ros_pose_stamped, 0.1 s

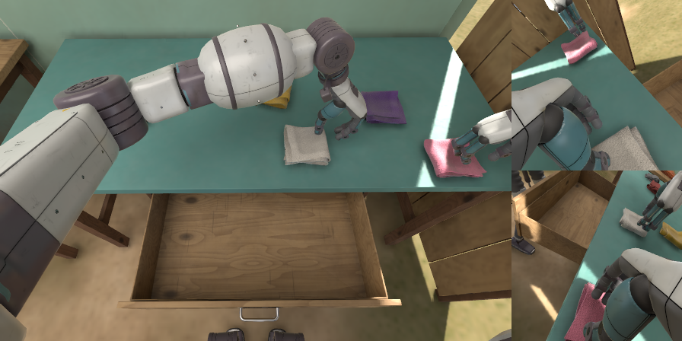R 531 -582 892, -4 -23 -97, 9 97 -23, 40, tips 21 27 153, 30 88 154, 6 88 155. L 619 -208 884, 0 22 -98, 0 98 22, 40, tips 21 -27 153, 30 -88 155, 6 -88 155. Base. Head 0 60. Camera 175 0 1439, 50 0 -87, 0 -100 0
right_pose: {position: {x: 0.5313, y: -0.5824, z: 0.8918}, orientation: {x: -0.049, y: -0.992, z: 0.115, w: 0.013}}
right_gripper: {position: 0.0403}
right_thumb: {thumb_x: 0.0212, thumb_y: 0.0274, thumb_z: 0.1530}
right_index: {index_x: 0.0296, index_y: 0.0878, index_z: 0.1544}
right_middle: {middle_x: 0.0057, middle_y: 0.0885, middle_z: 0.1547}
left_pose: {position: {x: 0.6192, y: -0.2076, z: 0.8837}, orientation: {x: -0.001, y: -0.994, z: -0.109, w: 0.003}}
left_gripper: {position: 0.0403}
left_thumb: {thumb_x: 0.0211, thumb_y: -0.0274, thumb_z: 0.1533}
left_index: {index_x: 0.0297, index_y: -0.0877, index_z: 0.1551}
left_middle: {middle_x: 0.0057, middle_y: -0.0885, middle_z: 0.1546}
base: {forward: 0.0000, left: 0.0000, turn_left: 0.000}
head: {pan: 0.001, tilt: 1.052}

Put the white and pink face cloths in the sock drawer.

right_pose: {position: {x: 0.5425, y: -0.5682, z: 0.8927}, orientation: {x: -0.036, y: -0.993, z: 0.111, w: 0.007}}
right_gripper: {position: 0.0401}
right_thumb: {thumb_x: 0.0213, thumb_y: 0.0274, thumb_z: 0.1530}
right_index: {index_x: 0.0295, index_y: 0.0874, index_z: 0.1544}
right_middle: {middle_x: 0.0057, middle_y: 0.0886, middle_z: 0.1546}
left_pose: {position: {x: 0.6197, y: -0.2077, z: 0.8847}, orientation: {x: -0.001, y: -0.994, z: -0.109, w: 0.002}}
left_gripper: {position: 0.0400}
left_thumb: {thumb_x: 0.0213, thumb_y: -0.0274, thumb_z: 0.1533}
left_index: {index_x: 0.0297, index_y: -0.0872, index_z: 0.1551}
left_middle: {middle_x: 0.0057, middle_y: -0.0885, middle_z: 0.1545}
base: {forward: 0.0000, left: 0.0001, turn_left: 0.000}
head: {pan: 0.001, tilt: 1.055}
